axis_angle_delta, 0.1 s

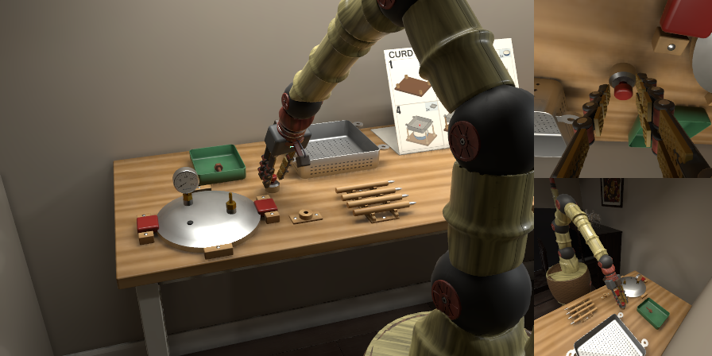R 513 -448 47, 37 -33 -87, 66 75 0, 33. Base. Camera 87 630 664, 34 -81 -48, -93 -37 -2

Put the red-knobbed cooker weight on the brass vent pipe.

position: 0.0 0.0 0.1; gripper: 1.8
base: 0.0 0.0 0.0
